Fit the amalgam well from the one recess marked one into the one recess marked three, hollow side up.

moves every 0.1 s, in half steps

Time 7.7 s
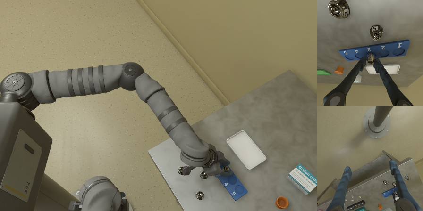C558 R452741291500600500487500599124e431686211 L542785343549587507487500599024e459710403

L498516502
L500514500
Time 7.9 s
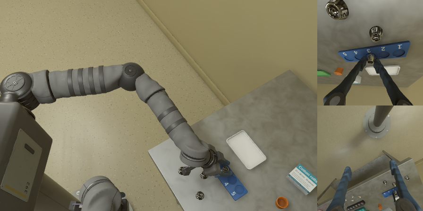C558 R452741291500600500487500599124e431686211 L542786343549587507487500599024e459711403

L500512500
L500508500e498514500
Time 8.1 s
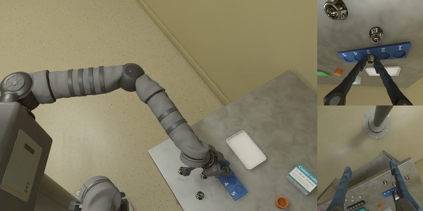C558 R452741291500600500487500599124e431686211 L542787343549587507486500599024e459712402

Le498512502
hold
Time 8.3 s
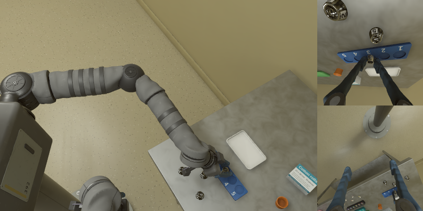C558 R452741291500600500487500599124e431686211 L542787343550587507487500599024e459713403

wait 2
L500502500500500500517
hold
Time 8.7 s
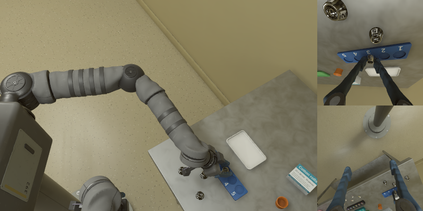C558 R452741291500600500487500599124e431686211 L542787343550587507487500599024e459713403

hold
hold
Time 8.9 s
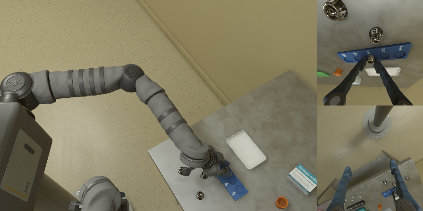C558 R452741291500600500487500599124e431686211 L542787343549587507486500599031e459713403

hold
hold
L500496500
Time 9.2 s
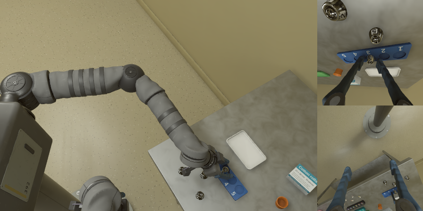C558 R452741291500600500487500599124e431686211 L542787343549587507486500599041e459713403

L496482500
L490460498
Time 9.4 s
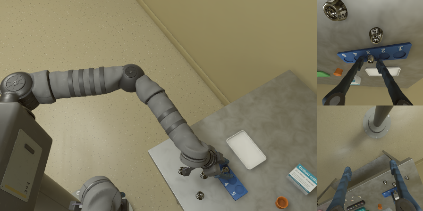C558 R452741291500600500487500599124e431686211 L542787343549587507487500599041e459713403

L480426497
L472400495
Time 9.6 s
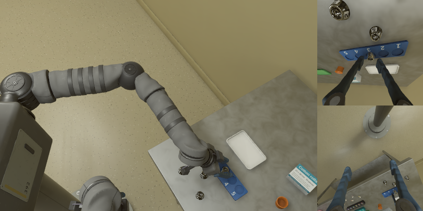C558 R452741291500600500487500599124e431686211 L541782343550587507487500599041e459710404

L470388495
L472396497
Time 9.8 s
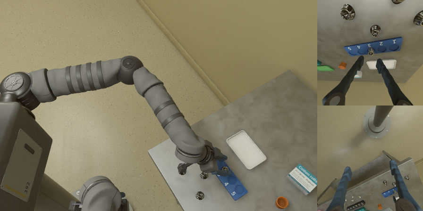C558 R452741291500600500487500599124e431686211 L538773342550586507487500599041e459704406

L480426499
hold
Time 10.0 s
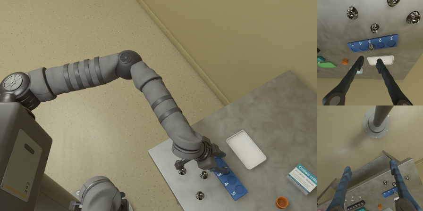C558 R452741291500600500487500599124e431686211 L536766342550586507487500599041e458699407

hold
hold
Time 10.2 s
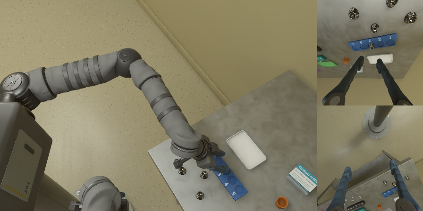C558 R452741291500600500487500599124e431686211 L536764342550587507487500599041e458698408

hold
hold
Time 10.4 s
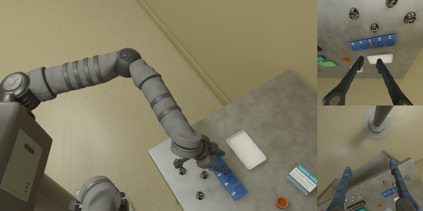C558 R452741291500600500487500599124e431686211 L536764342550587507487500599041e458698408

hold
hold
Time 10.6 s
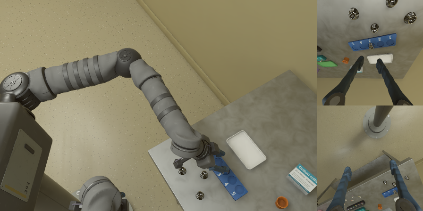C558 R452741291500600500487500599124e431686211 L536764342550587507487500599041e458698408

hold
hold
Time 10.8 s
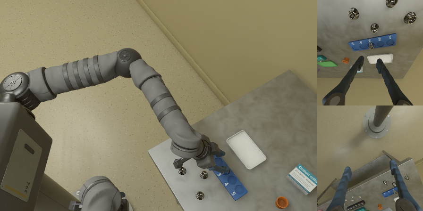C558 R452741291500600500487500599124e431686211 L536764342550587507487500599041e458698408

hold
hold
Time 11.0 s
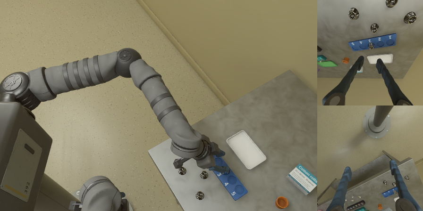C558 R452741291500600500487500599124e431686211 L536764342550587507487500599041e458698408

done
